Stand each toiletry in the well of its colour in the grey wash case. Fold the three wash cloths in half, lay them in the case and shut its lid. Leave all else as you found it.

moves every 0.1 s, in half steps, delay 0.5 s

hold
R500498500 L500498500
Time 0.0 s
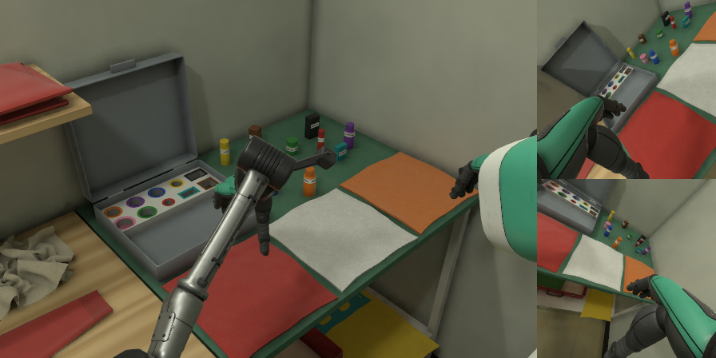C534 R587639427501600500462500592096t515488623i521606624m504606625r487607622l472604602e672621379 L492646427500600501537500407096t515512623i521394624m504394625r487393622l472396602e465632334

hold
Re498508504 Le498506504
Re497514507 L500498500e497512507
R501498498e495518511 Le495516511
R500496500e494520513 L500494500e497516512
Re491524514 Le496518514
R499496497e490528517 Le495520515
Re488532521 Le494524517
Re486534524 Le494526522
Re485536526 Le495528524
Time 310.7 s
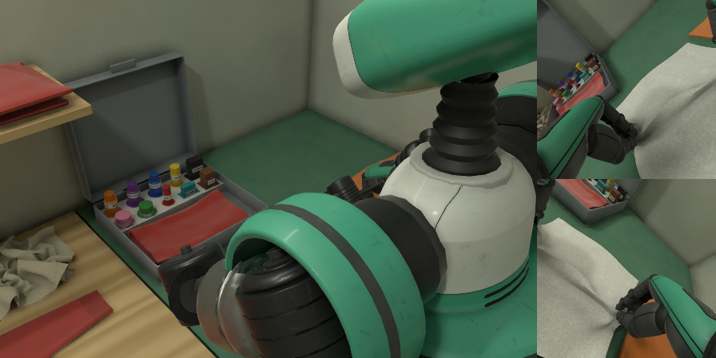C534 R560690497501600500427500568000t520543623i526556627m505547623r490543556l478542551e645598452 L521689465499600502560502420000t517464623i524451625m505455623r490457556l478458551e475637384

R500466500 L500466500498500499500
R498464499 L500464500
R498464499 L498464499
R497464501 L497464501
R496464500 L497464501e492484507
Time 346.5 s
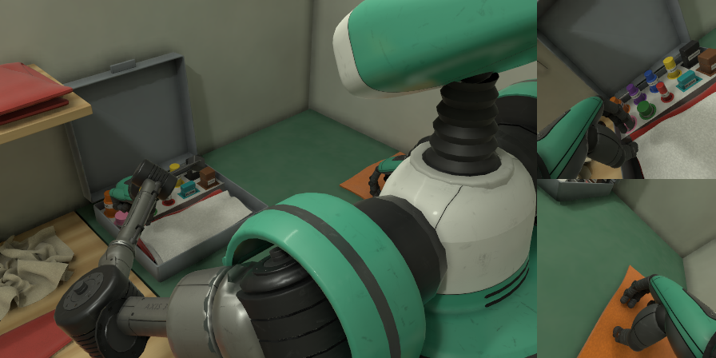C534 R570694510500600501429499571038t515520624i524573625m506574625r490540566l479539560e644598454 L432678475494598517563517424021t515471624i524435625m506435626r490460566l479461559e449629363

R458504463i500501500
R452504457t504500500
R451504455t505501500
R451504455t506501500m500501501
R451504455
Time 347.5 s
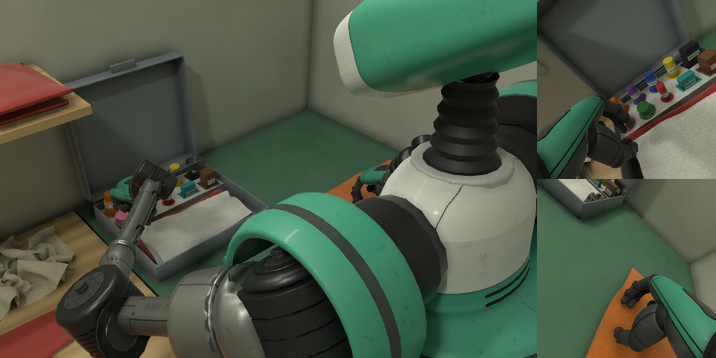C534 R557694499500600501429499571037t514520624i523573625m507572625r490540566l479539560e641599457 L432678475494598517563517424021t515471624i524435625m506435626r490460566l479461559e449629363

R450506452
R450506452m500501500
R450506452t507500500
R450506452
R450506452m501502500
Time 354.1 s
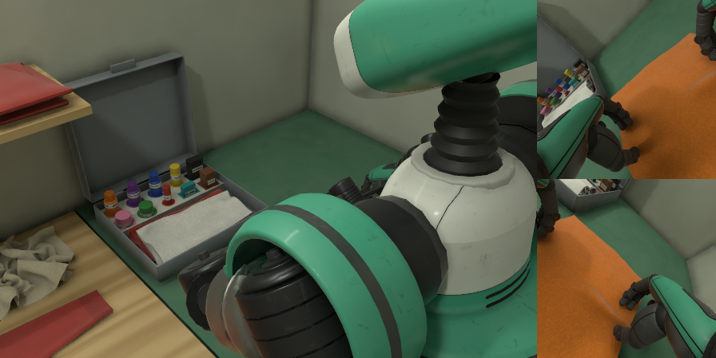C534 R563694502500600501431500572030t515522625i524568626m506568625r490541566l478539560e644598454 L524693471499600503555503417034t514479624i524429625m506429626r490460566l479461559e481639385

Ri499494500m500495500 Li500508499m500507499
Ri499494500m500495500 Li500508499m500507499
Ri499494499m500495500 Lt500498500i499508499m500507499
Ri500492499m500494499 Li499507500m500506500
Ri500492499m500494499 Li499507500m500506500
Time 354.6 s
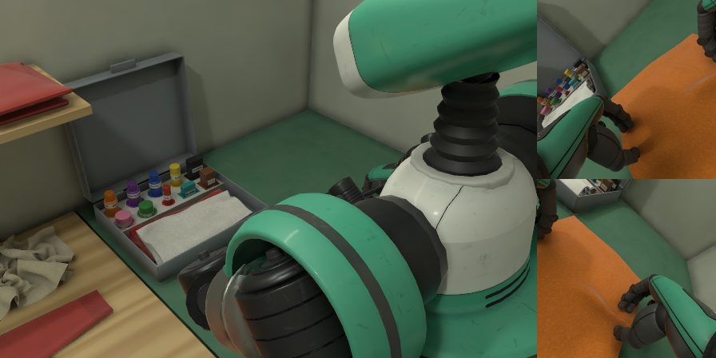C534 R563694502500600501430500572024t514522625i524561626m506562625r490541566l478539560e644598454 L524693471499600503555503417029t515479625i524435626m506435626r490460566l479461559e481639385

Ri500493499m500494499 Li500509499m500506500
Ri499493498m500494499 Li500505499m500507499
Rm499494500 Li499503498m499508498
Rm499494500 Lt501488498i498508497m499506497
Rt501512498m499496498 Lt502475494i497513495m499510494r500500498l500499498
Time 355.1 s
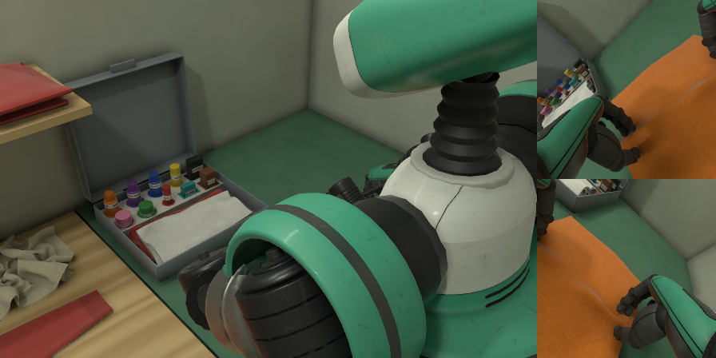C534 R563694502500600501430500572018t514522625i524554626m507557626r490541566l478539560e644598454 L524693472499600503555503417022t515480625i524442627m507442626r490460566l479461559e481639385

Rt503526493i497493497m499491494r500500497l501500498 Lt504464488i495516493m499513492r500500497l501500497
Rt504537487i496488494m498485490 Lt504466487i495513494m498513493l501500497
Rt504537485i495487494m498484491r500500497l501501497 Lt504467487r500500497l501499497
Rm498486492r500500497l501500497 Lt504467487i494512494m499511494r500500497l501500497
Rt505535485i497485492m497486492r500500497l501500498 Lt504466486m498512493l500500498
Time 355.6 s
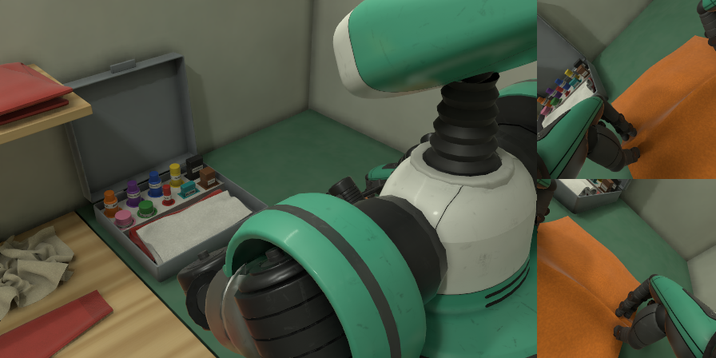C534 R563694502500600501430500572012t514522625i524547624m506552627r490541566l478539560e644598454 L524693471499600503555503417011t515478625i523453625m506450625r490460566l479461559e481639385

Rt505536485i495487493m497484492r500500497l500500498 Lt504465486i494513493m498513493r500500497l500500498
Rt504537485r500500497l500500498 Ll500499498
Rl500500498 Lm498514492r500499497
Rm497484491r500501497l500501498 Lt504465485l500499499
Rt504538484m497483491l500501498 Ll500499499
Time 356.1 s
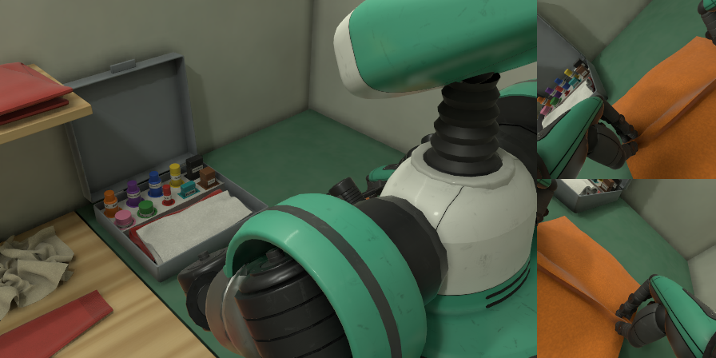C534 R564694501500600500430500572003t515529624i523544624m507549624r490540562l479539556e644598454 L524694471499600503555503417001t515471624i523455624m506455623r490460561l479461554e481640384

Lr499499499
Rr499501499l500501499 Ll500499499
Rr499501499l500501499 Lr499499499
Lr500499499
Rr500501499
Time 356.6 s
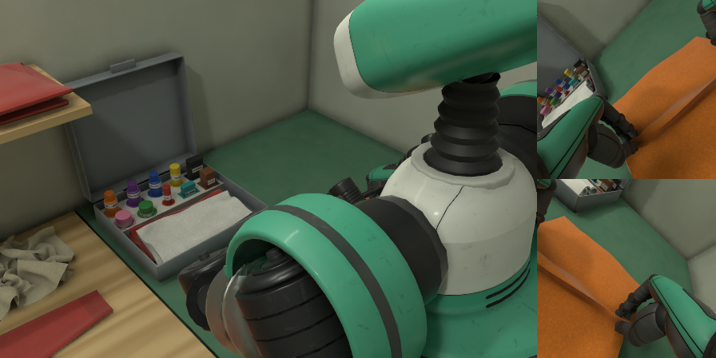C534 R563694501500600500430500572002t515529624i523545624m507548625r491541558l479540553e644598454 L524694471499600503555503417000t515470624i524454624m506455624r491459557l479459552e481640385

Lr500499499
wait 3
L497506501
R503504504 L497504501
R501502503 L497500501
R501498503 L497496501
R502492501 L499492502
R502488501m497483490 L500488500
R502486501 L500486500
R500486500t504539484 L498486499
R500488500 L500488500
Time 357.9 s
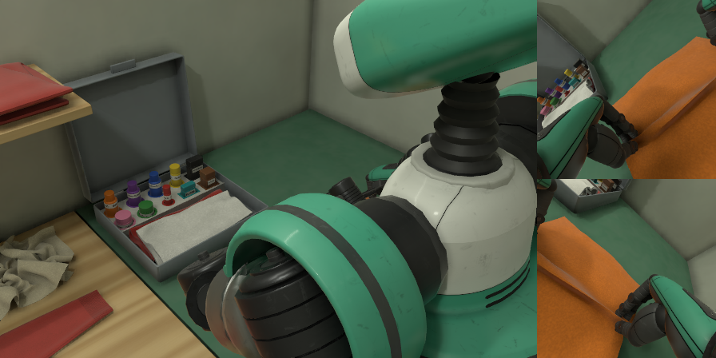C534 R563694501500600500430500572002t515529625i523545624m506548625r490543556l478541551e644598454 L524693471499600503555502417000t515470624i524454624m506455624r490457556l478458551e481640385

R500490500 L500490500
R500492500t504539483 L500492500
hold
L501498498
hold
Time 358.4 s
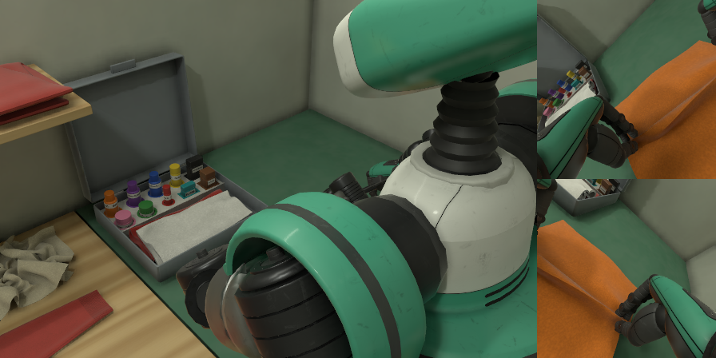C534 R563691501500600500431500572002t515529625i524545624m507548626r490543556l478541551e645597453 L524691471499600503555503417000t516470624i524454624m506455624r490457556l478458551e481639385

hold
L500500500
R501498498
R501494498 L500494500
R500488500 L500488500
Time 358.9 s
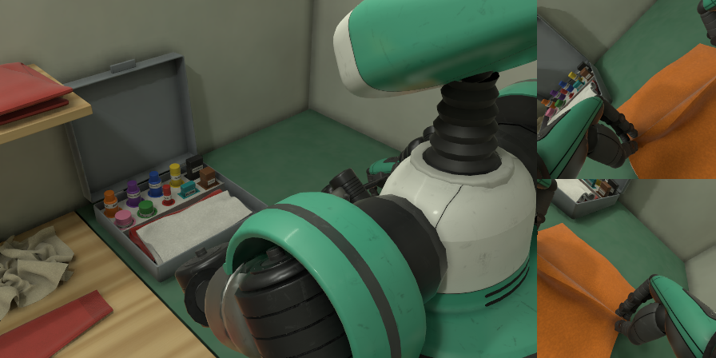C534 R563690501500600500431500572002t515529625i524546624m507548626r490543556l478541551e646597452 L524689471499600502555503417000t516470624i524454624m506455624r490457556l478458551e481638385

R500476500 L498476499e492486507
R498466499 L498468499e485474513
R498458499 L498458499500498500500e483466518
R500452500 L498452499e485470517
R500450500 L498448499e486468516
R498448499e513502482 L498450499e485462517
R496448498 L498450499498498499500e486464516
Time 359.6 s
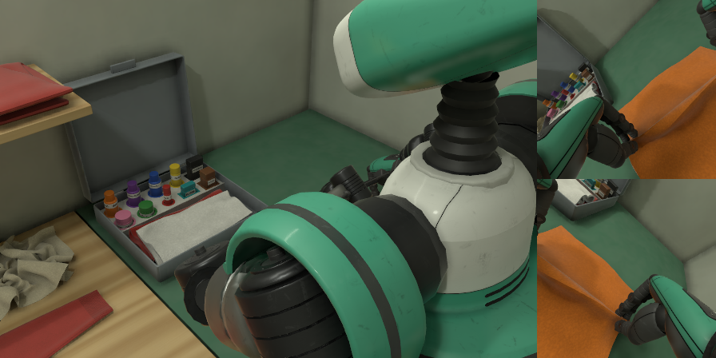C534 R563687501500600500431500572002t515529625i524546624m507548626r490543556l478541551e647597451 L524687472499600502555503417000t516470624i524454624m506455624r490457556l478458551e480637386

R495450497 L495452497e485464513
R491452496 L491450496e480458510
R485452495 L486452493e474452508
R480456491497500501500 L481456489498498499500e471454502
R474458490 L476458486e471466495
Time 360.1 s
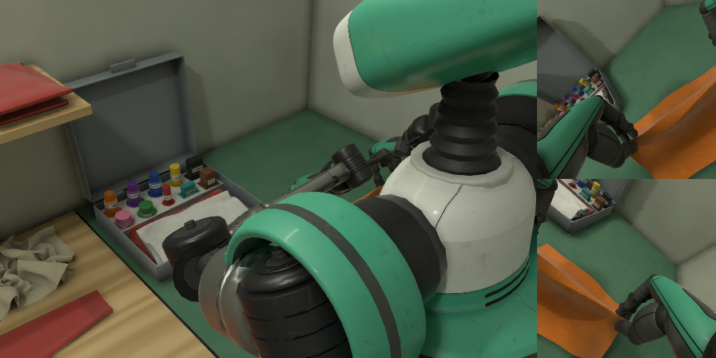C534 R563675501500600501431500572002t515529625i524546624m507548626r490543556l478541551e650596447 L524675471499600503556503417000t515470624i524454624m506455624r490457556l478458551e476629390

R467464485 L470464484499498497500e468480487
R464470483 L466470482501498498500
R460472481499500502500 L460472481501498498500
R458474482 L460474481499498497500
R460478481497500501500 L461476479499496497500
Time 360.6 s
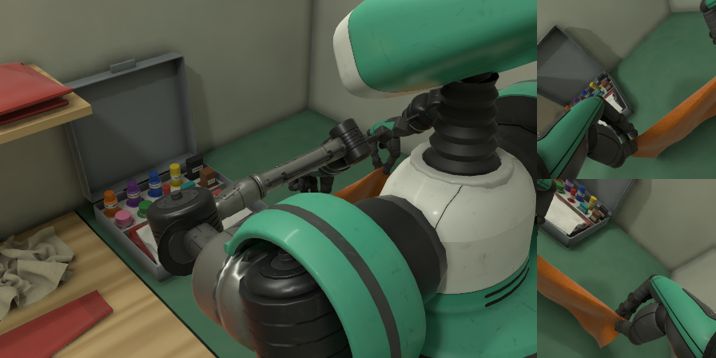C534 R560663500500600500431500572002t515529625i524546624m507548626r490543556l478541551e651596445 L521662470500600502557502418000t515470624i524454624m506455624r490457556l478458551e470618392

R458478480 L459480479
R458480482499500502500 L458480480
R456482481499500502500 L458482480501498498500
R456482481 L458484480499498497500
R456484481 L457486480498498499500e470490470
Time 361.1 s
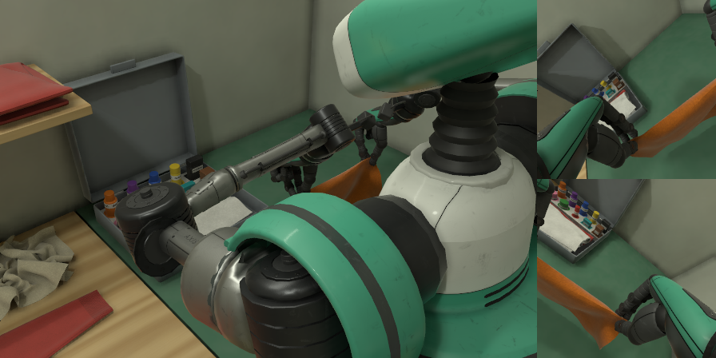C534 R551655496499600499431500572002t515529625i524546624m507548626r490543556l478541551e648596450 L512654465501600502559501419000t515470624i524454624m506455624r490457556l478458551e461614387

R454488481499500502500 L457488480500498500500e471488469
R454490481 L457488480501498498500
R454490481 L454490481
R454494481 L454494481498498499500
R451496482497500501500 L454496481
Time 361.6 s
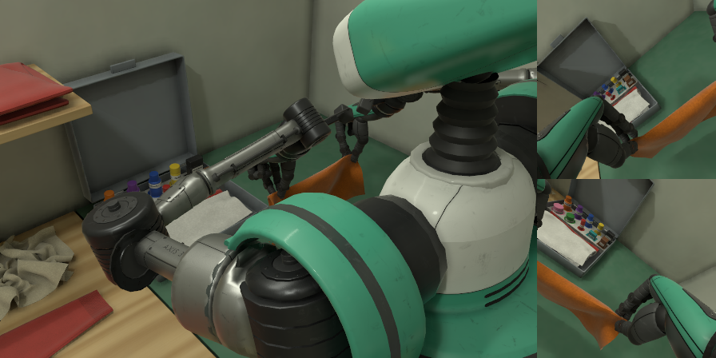C534 R540650491498600498431500572002t515529625i524546624m507548626r490543556l478541551e641595457 L501649460503600503560501420000t515470624i524454624m506455624r490457556l478458551e453614380

R453498482 L456496481500498500500
R453498482e455490525 L454498481
R453496482e451488524 L454498481501498498500
R452496484 L453498482
R451498486 L453498487
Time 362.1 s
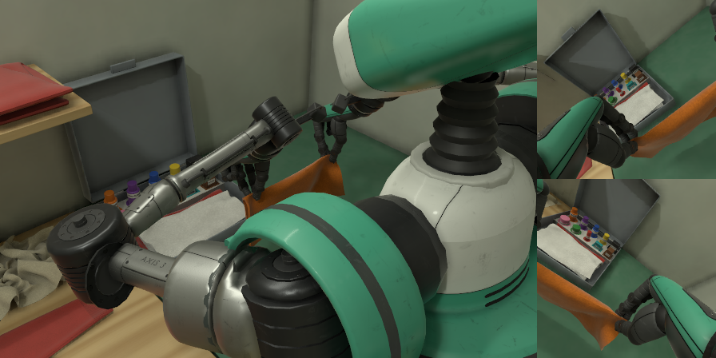C534 R528647486497600498431500572002t515530625i524546624m507548626r490543556l478541551e632593465 L489647455503600503562500421000t515470624i524454624m506455624r490457556l478458551e446612371

R451500490499500502500 L451500490500498500500
R451498497 L452498495
R451498501 L452498499
R451500506 L451500506
R452500513501500503500 L452502513
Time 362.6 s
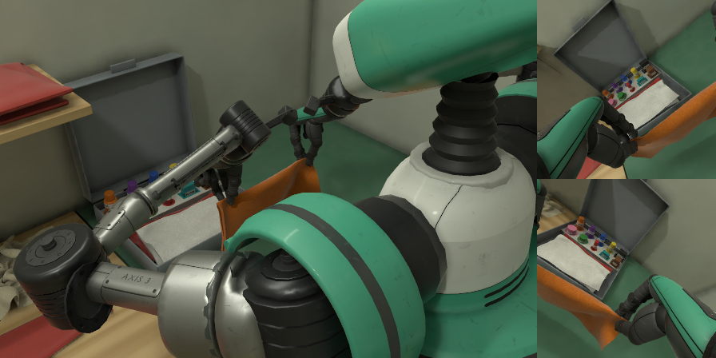C534 R515647482497600497431500572002t515529625i524546624m507548626r490543556l478541551e619591471 L477646451504600503563500422000t515470624i524454624m506455624r490457556l478458551e441612361

R454500518 L455502516502500501500
R457500522 L458500520
R458502524 L457500522
R458502524502500501500 L457500526
R459500525 L459502525502498501500
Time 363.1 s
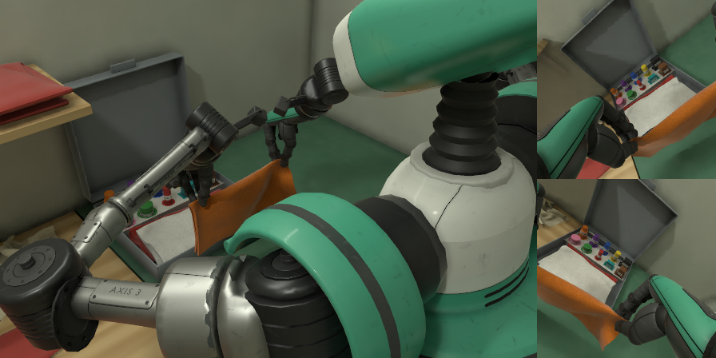C534 R502647482497600497431500572002t515529625i524546624m507548626r490543556l478541551e606591475 L465646450504600503563500423000t515470624i524454624m506455624r490457556l478458551e438611354

R463500522 L463500522
R468500520501500503500e471496500 L468500520
R478500514 L478500514
R487500509 L488500507
R494500504 L494498504502500501500
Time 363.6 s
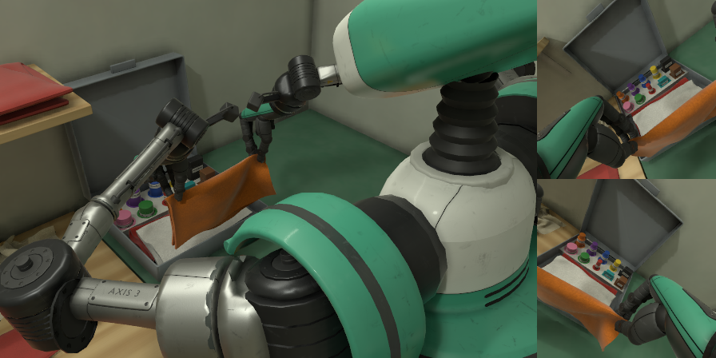C534 R491647488496600497431499572002t515529625i524546624m507548626r490543556l478541551e595592477 L453647456504600504563500423000t515470624i524454624m506455624r490457556l478458551e438611354

L497498501
hold
hold
hold
hold
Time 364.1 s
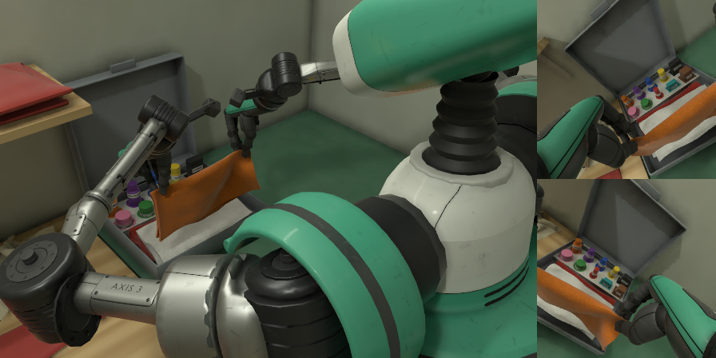C534 R484648492495600498431499572002t515530625i524546624m507548626r490543556l478541551e589591477 L446647460504600504564501423000t515470624i524454624m506455624r490457556l478458551e439611356

hold
hold
hold
hold
hold
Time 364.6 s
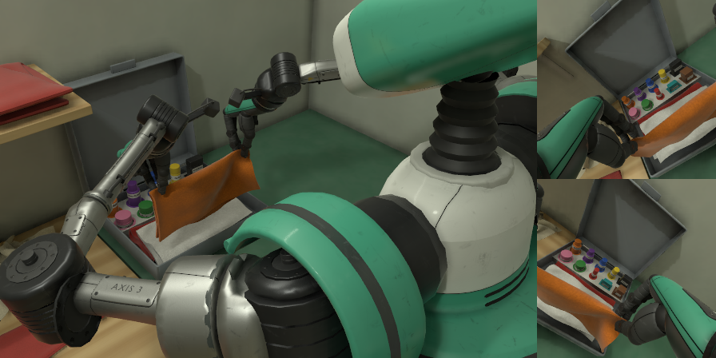C534 R483648492495600498431498572002t515530625i524546624m507548626r490543556l478541551e588591477 L445647460503600505564502423000t515470624i524454624m506455624r490457556l478458551e439611356

hold
R501502498502500501500 L500502500
R501506498504500502500 L500504500
R502512501505500504500 L503510499
R502518501507500508500 L503514499
R502524501509500509500 L503520499
R501526498511500510500 L500522500502500501500
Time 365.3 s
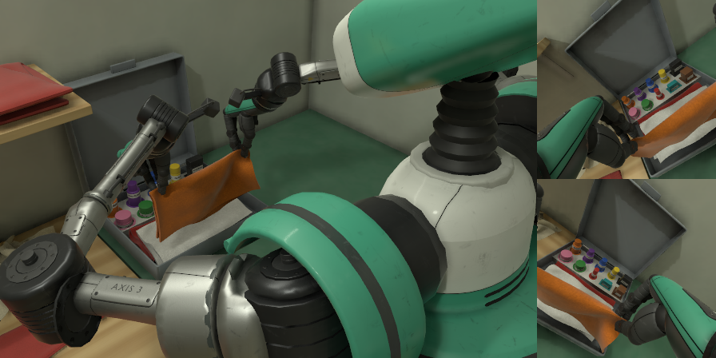C534 R483648492495600498431498572002t515530625i524546624m507548626r490543556l478541551e588591477 L445647460503600505564502423000t515470624i524454624m506455624r490457556l478458551e439611356

R501528498511500510500 L500522500
R503528499511500510500 L500520500501500503500
R503524499511500510500 L501518498
R503522499509500509500 L500516500
R501516498506500507500 L500512500
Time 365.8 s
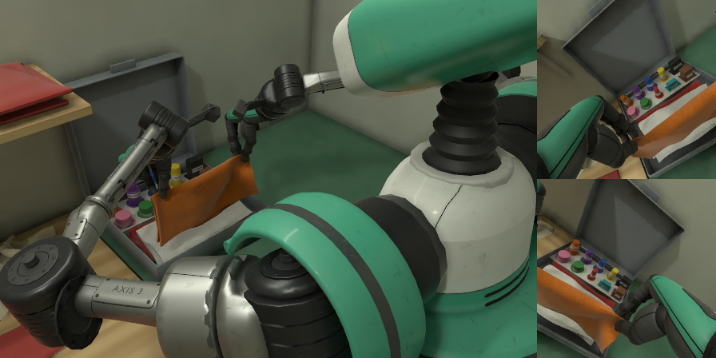C534 R483651493490599503431491572002t515530625i524546624m507548626r490543556l478541551e590593477 L446650460503600505564502423000t515470624i524454624m506455624r490457556l478458551e439612356

R500510500505500504500 L500508500
hold
hold
hold
hold
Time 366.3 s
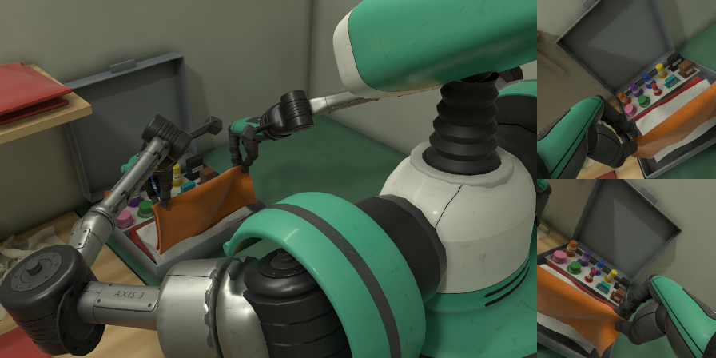C534 R483658493482598512432479570002t515530625i524546624m507549626r490543556l478541551e592598477 L446655460502600506564503423000t515470624i524454624m506455624r490457556l478458551e439614355

hold
hold
hold
hold
hold
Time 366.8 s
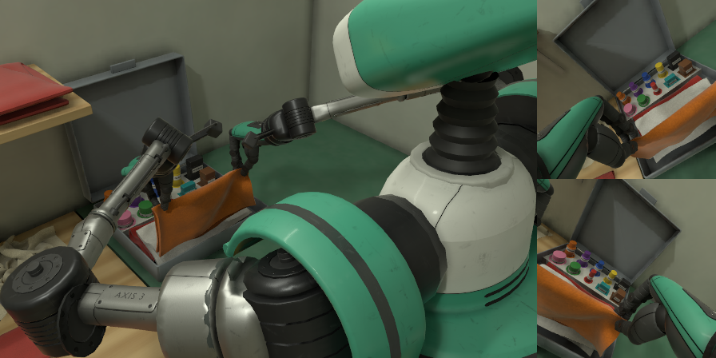C534 R483659493480597514432476570002t515530625i524546624m507549627r490543556l478541551e593599477 L446657460502600506564503423000t515470624i524454624m506455624r490457556l478458551e439615355

hold
R501502498 L500504500
R501506498 L500508500
R500514500 L503516499
R499522502 L500522500
R497526501 L500530500
R494528504 L498532504502500501500t504465485e501506498
R491528509 L495532506
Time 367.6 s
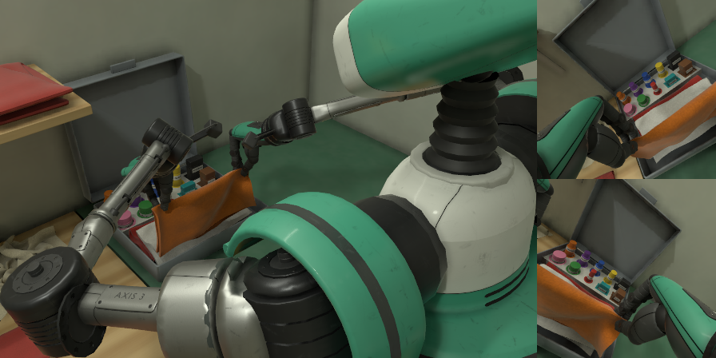C534 R483660493480597514432476570002t515530625i524546624m507549627r490543556l478541551e593599477 L446657461502600506564503423000t515470624i524454624m506455624r490457556l478458551e439615355

R489524515498500499500 L488528512
R486520516 L486526516504500502500
R483520517498500499500 L484522519
R483520518498500499500 L482522520503500504500
R483518518498500499500 L482520520503500504500
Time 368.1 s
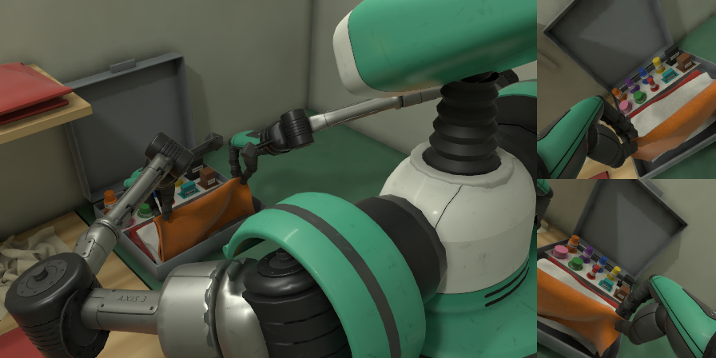C534 R482666494480597514432476570002t515530625i524546624m507549627r490543556l478541551e591602477 L445664461502600506564504423000t515470624i524454624m506455624r490457556l478458551e440617355

R484520519498500499500 L484522521504500502500
R485520517498500499500 L482522520504500502500
R485520517498500499500 L480522519505500504500
R483518517499500497500 L483520518
R484518519499502497500 L483522518503500504500
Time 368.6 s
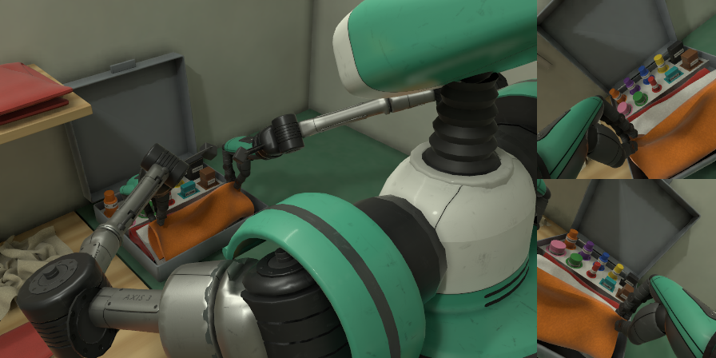C534 R478672498481598512432478570002t515530625i524546624m507549627r490543556l478541551e586604476 L441671466500600508564506423000t515470624i524453624m506455624r490457556l478458551e442619358

R484520519496500498500 L484522521505500504500
R484520519496500498500 L482522520505500503500
R485518517 L483520518505500503500
R484516515499500497500 L483518517505500504500
R487516514 L487516514505500504500
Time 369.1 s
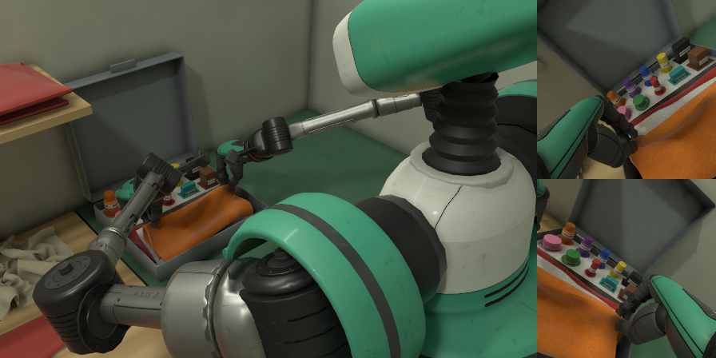C534 R474677503483598511432481570002t515530625i524546624m507549626r490543556l478541551e581607475 L436676471498599511563509423000t515470624i524453624m506455624r490457556l478458551e444622361

R491510509 L490510511t504465485
R496508505 L493506506
L498502504
hold
hold
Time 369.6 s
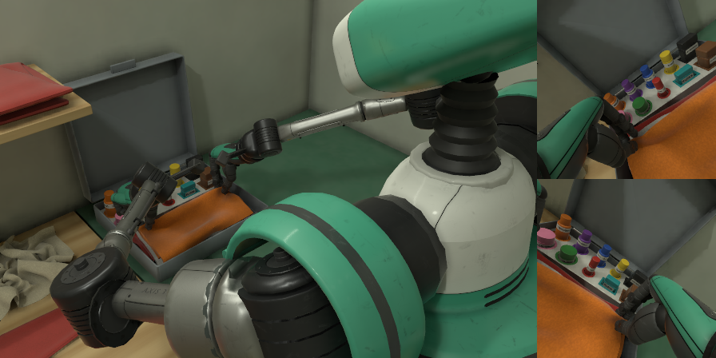C534 R470682507485599508431484571002t515530625i524546624m507549626r490543556l478541551e574609474 L432682476495599514563514424000t515470624i524453625m506455624r490457556l478458551e447624365

R499498502 L500500500502500501500
R498500504 L499500502
R496500505 L496500505502500501500
R496500505 L494498508501500503500
R495498506501500503500 L492498507503500504500
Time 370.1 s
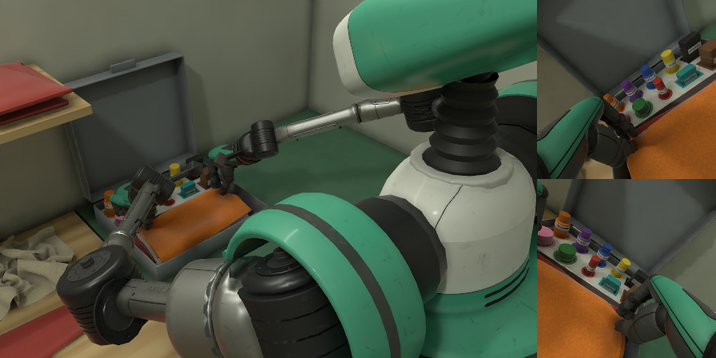C534 R469684508485599508431484571002t515530625i524546624m507549626r490543556l478541551e572609473 L431683478495599515563515424000t515470624i524453625m506455625r490457556l478458551e449625367

R494498508 L492500507
R496500505 L494500504504500502500
R496500503 L498498504
L499500502
hold
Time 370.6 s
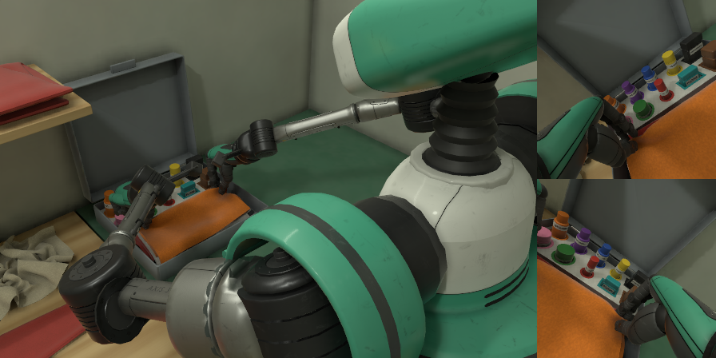C534 R468684509485599508431484571002t515530625i524546624m507549626r490543556l478541551e571610473 L430683479493598517563517424000t515469624i524453625m506455625r490457556l478458551e449625368

hold
hold
Rt503535485i495488494m497485490r500500501 Lt503468487i495513494m498511492r500500501l500500501
Rt502522493i499502500m498497495r500499502l500499501 Lt502481494i499499499m500499497r500501504l501502502
Rt500505498i501512501m499511498r500498505l501498505 Lt500496499i500488501m500485501r500502508l501503505
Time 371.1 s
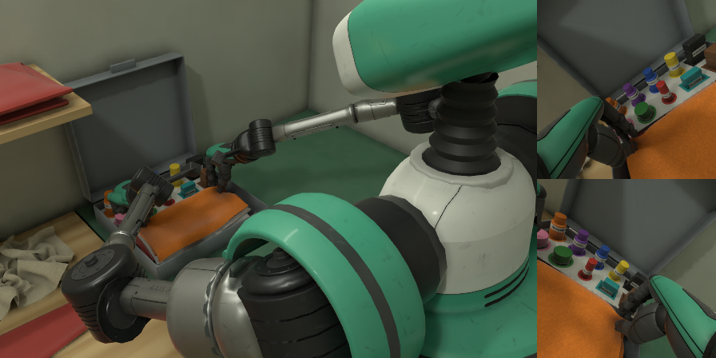C534 R467683511484598509432483571002t515530625i524546624m507549626r490543556l478541551e570610472 L429683480492598518562519424000t515469624i524453625m506455625r490457556l478458551e450625368

Rt500498499i501516501m500516500r500498508l501498508 Lt500502501i501483501m500484501r500501506l501502507
Ri500516501m500514500r500499507 Lt500505501i500484499m499483501r500501503
Rt500494501i499510500 Li500490499m500491501r500500502
Rt500498501i499503500m500502500r500500502 Lt500502500i500497500m500497501r500500502l500500502
Rm500499500 Li500501500m500501500r500500502
Ri500499500
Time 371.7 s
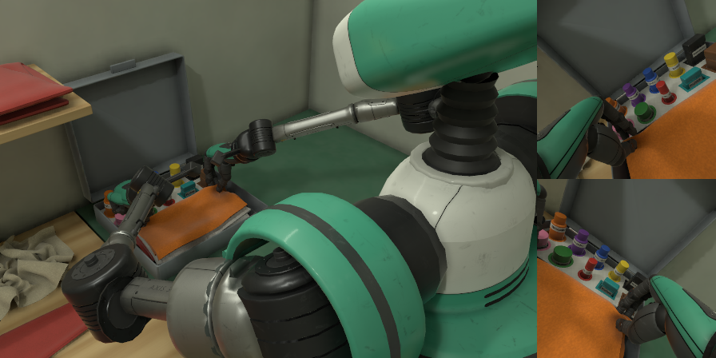C534 R467684511484598509432483571006t515533624i524554625m506556625r490541560l479540554e570610472 L429683480492598518562519424005t516466623i523446626m506446624r490459561l479461555e450625368

Rm500499500 Lr500501501
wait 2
R501496498 L500496500
R501494498 L501492498
R500488500 L501488498e494488499
R501484498 L501484498
R501478498 L500478500
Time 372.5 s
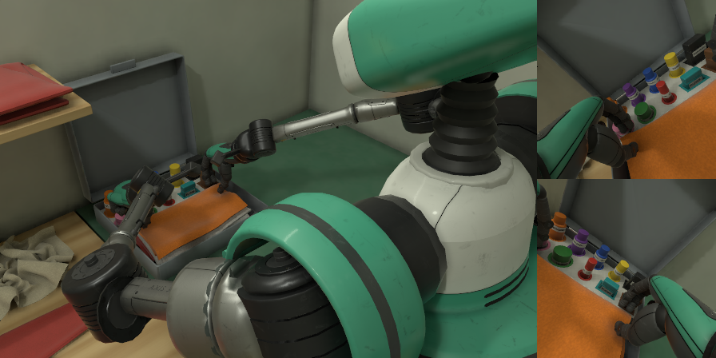C534 R467684511484598509432483571022t515529625i524565626m506565625r490540566l479539559e570610472 L429683480492598518562519424021t515471624i523435625m506435625r490460566l479461560e450625368

R502476496 L501476498
R501474498 L501474498
R501476498 L501476498
R501478498 L501478498
R501480498e503484504 L501480498
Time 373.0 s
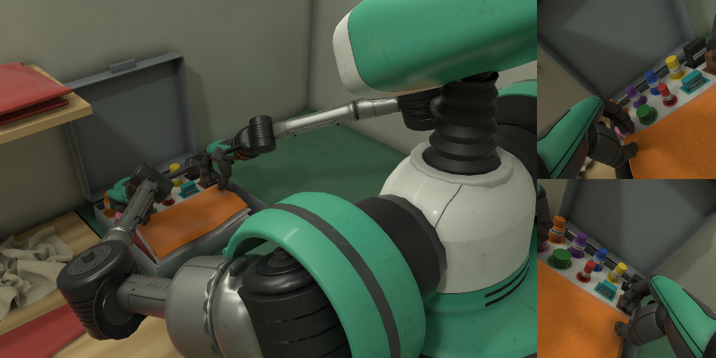C534 R468681510484598509432483571021t515529625i524565626m506565625r490540566l479539559e570609473 L429681480492598519562519424021t515471624i523435625m506435625r490460566l479461560e449623368

R500486500 L502484501
R500490500 L500490500
hold
hold
hold
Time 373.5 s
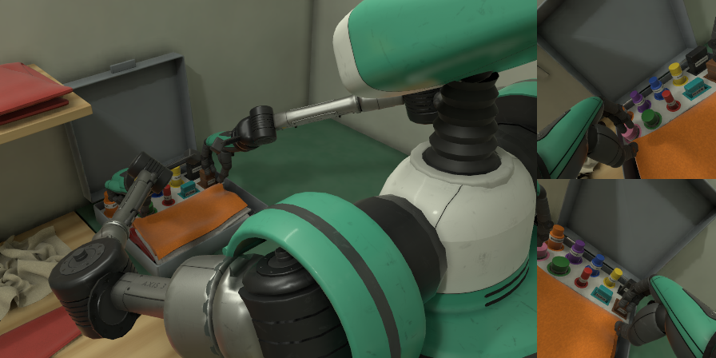C534 R468675510484598509432483571021t515529625i524565626m506565625r490540566l479539559e572606474 L429675479492598519562519424021t515471624i523435625m506435625r490460566l479461560e447621367

R500498500 L501498498
R500496500e503502504 Le496504500
Re506508507 Le491510500
Re507514512 L500498500e487518500
R500496500e509516513 Le483522499
Re510520516 Le480526500
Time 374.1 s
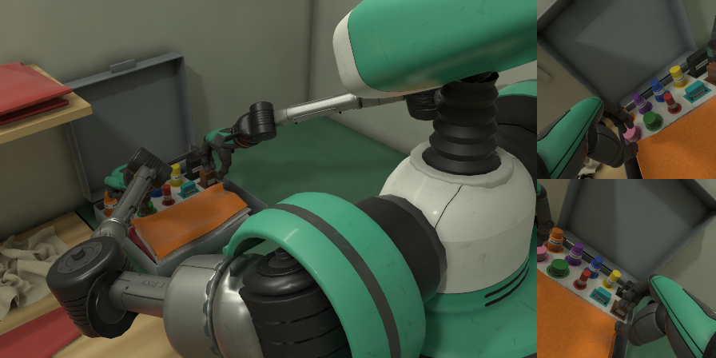C534 R468673510484598509432483571021t515529625i524565626m506565625r490540566l479539559e572604474 L429673480492598519562519424021t515471624i523435625m506435625r490460566l479461560e447621367

Re510522516 Le480530500
Re509526518 Le479532501
R498496499e508526515 Le481532502
Re507526514 L500498500e483530503
R500498500e505522513 L502498501e485526504
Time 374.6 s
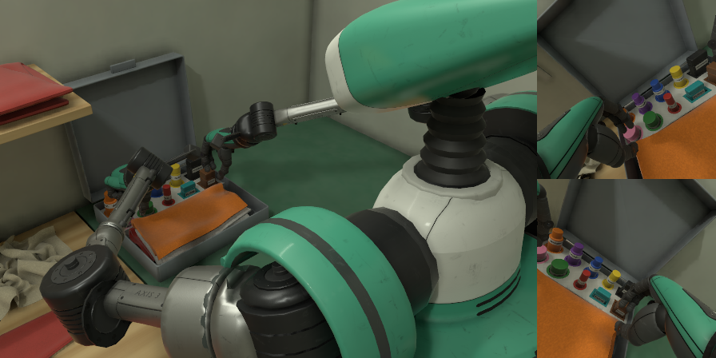C534 R468673510484598509432483571021t515529625i524565626m506565625r490540566l479539559e574606476 L429673479492598518562519424021t515471624i523435625m506435625r490460566l479461560e444624366

Re506520511 Le487524505
R500500500e503516508 L500502500e489518504
R498500499e500510504 Le495512502
hold
hold
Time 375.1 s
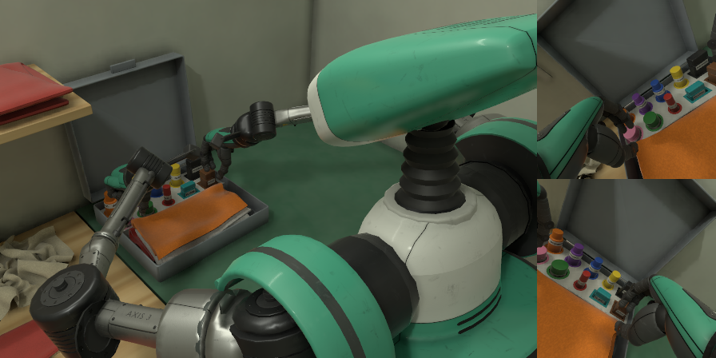C534 R468673510484598509432483571021t515529625i524565626m506565625r490540566l479539559e576613480 L429673480492598519562519424021t515471624i523435625m506435625r490460566l479461560e439632366

R503500499
hold
hold
R506498501t500497500i500502500m500503500 L502492501t500504500i500496500m500496500
R515492501t500492500i500508500m500508500 L505482504504500502500t500509500i500491500m500491500
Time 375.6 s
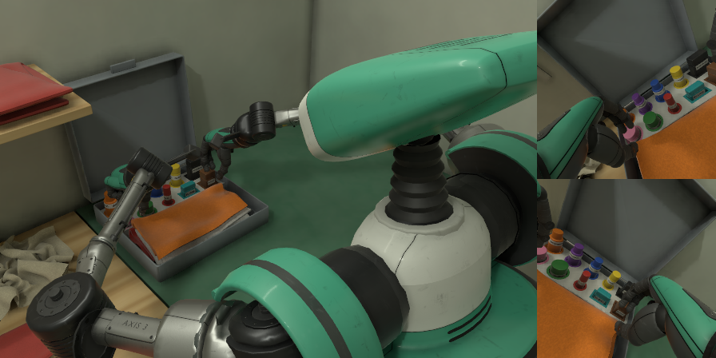C534 R468673510484598509432483571021t515529625i524565626m506565625r490540566l479539559e577617482 L429673480492598519562519424021t515471624i523435625m506435625r490460566l479461560e437636367

R528484502 L507462508507500503500t500514500i500486500m500486500
R540478503499500497500 L513448510509500504500t500512500i500488500m500488500
R552474507 L514434513511500505500
R557470507496500498500 L517426517512500508500
R562470505496500498500 L513422519514498509500e499476513
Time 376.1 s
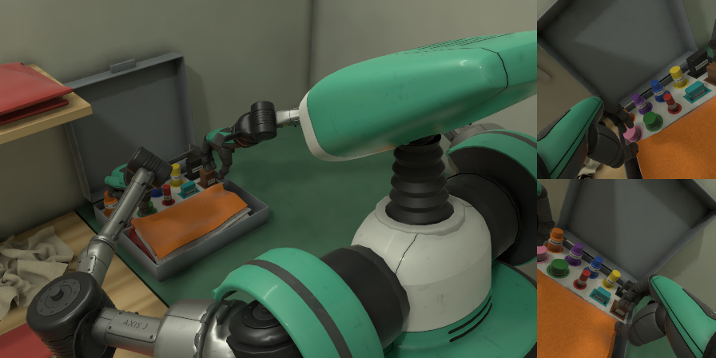C534 R469673510485598509432483571024t515527625i524566626m506567625r490540566l479539559e577616482 L429672480492598519562519424025t515473624i523433625m506433625r490460566l479461560e437636367

R564472506 L513422524516500508500e500474513
R565476504499500497500 L508426526516500508500e503476517
R565478502 L506424529516500508500
R566482500497500496500 L502428534515500509500
R568484501 L500428538515502509500
